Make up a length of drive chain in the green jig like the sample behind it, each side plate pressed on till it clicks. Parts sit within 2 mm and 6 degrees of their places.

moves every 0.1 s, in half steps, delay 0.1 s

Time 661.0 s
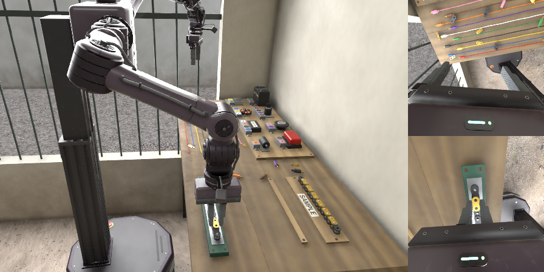C526 R509642404500600500401500488015e443539403 L490582620500600500483500401110e423500651

hold
R497498503
R497498503
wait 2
R497500501
R498502499500498500500
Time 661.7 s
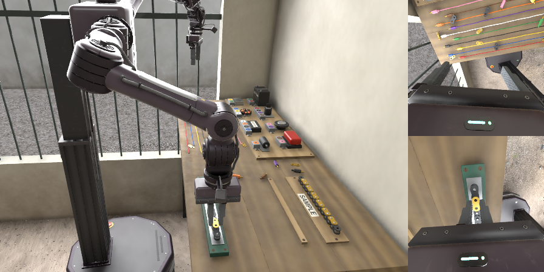C526 R509642404500600500401500488015e443539403 L490582620500600500483500401110e423500651

R498504499
R497504501
R497506503
R499506502
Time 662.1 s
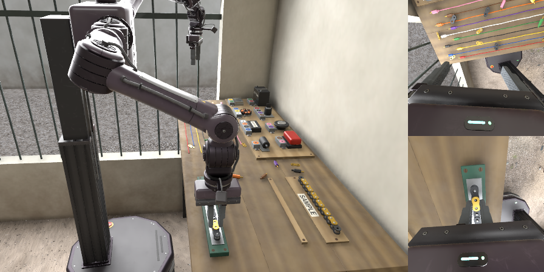C526 R509643403500600500401500488015e443539403 L490582620500600500483500401110e423500651

R497504501
R497502501
hold
hold
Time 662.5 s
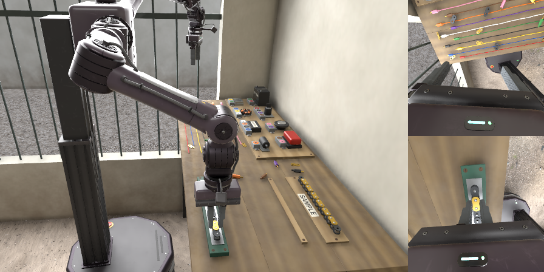C526 R509644404500600500401500488015e444539403 L490582620500600500483500401110e423500651

R498498499
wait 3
R499500502500500500510
R497500501500500500507
hold
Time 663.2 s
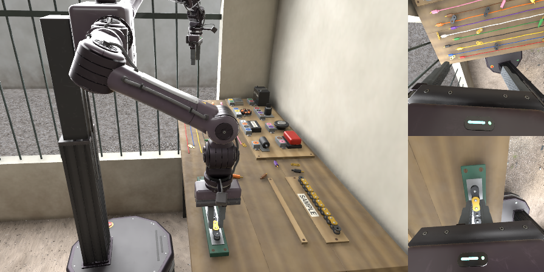C526 R509644403499600500401500488015e444539403 L490582620500600500483500401110e423500651

hold
R499498502
R499492504
R497486503499502497500
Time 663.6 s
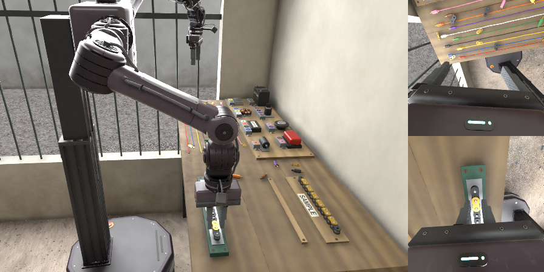C526 R509644403499600500401499488022e444539403 L490582620500600500483500401110e423500651

R497488501
R497492501
hold
R497498501500500500488
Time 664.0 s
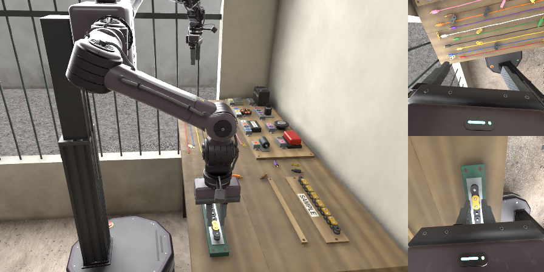C526 R509642404501600500401500488022e442539403 L490582620500600500483500401110e423500651

hold
hold
R497498501
hold
hold
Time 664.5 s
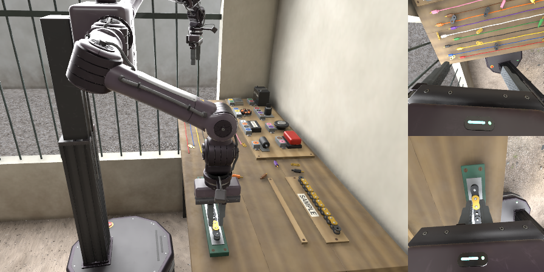C526 R509642404500600500401500488010e442539403 L490582620500600500483500401110e423500651

hold
R497502501
R497504501
R497510501
R497514501
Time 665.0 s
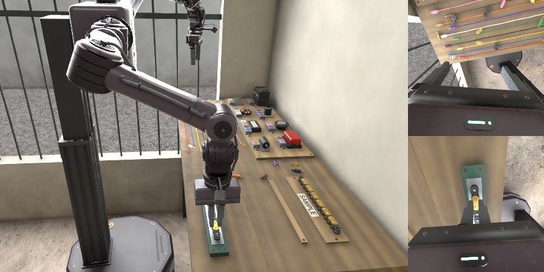C526 R509643404500600500401500488010e443539403 L490582620500600500483500401110e423500651

R497518501
R497526501
R497528501
hold
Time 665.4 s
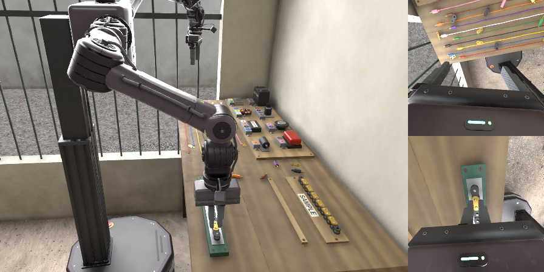C526 R509644404501600499401501489010e444539403 L489582621500600500483500401110e423500651

hold
hold
R496504501
R495482509501498503504
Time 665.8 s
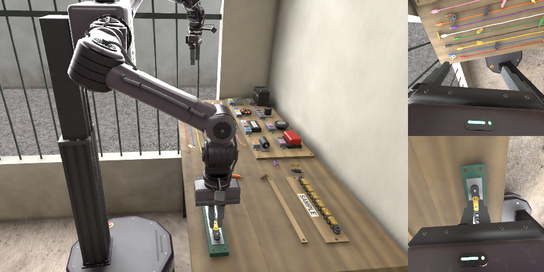C526 R509644404501600499401501489010e444539403 L489583621500600500483500401110e424500651

R492464544502492501500
R483458581501488498508
R476470608500486500500
R479486619500484500513
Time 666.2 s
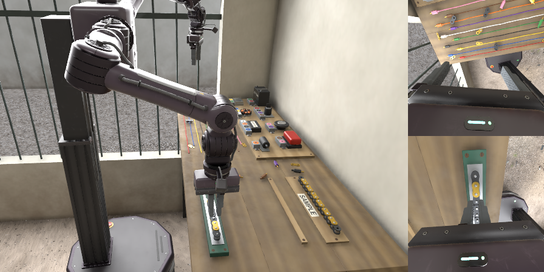C526 R508638413500600500401500483010e440539403 L490582620500600500483500401110e423500651

R483496621500482500500
R481500618500484500504
R481500618500484500500
R479500618502484501500
